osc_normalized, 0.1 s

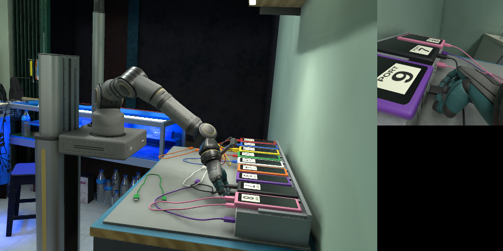R 592 -354 877, 57 -5 -82, -18 -98 -6, 4, tips 10 27 90, 15 50 93, 5 38 53. Base. Camera 618 -1346 1250, -16 97 -17, 98 17 6

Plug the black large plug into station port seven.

[-0.015, 0.002, -0.002, -0.002, 0.016, 0.028, 1.00, -0.016, -0.056, 0.028, -0.013, 0.059, 0.037, 0.000, 0.000, 0.000, 0.000, 0.000, 0.000]
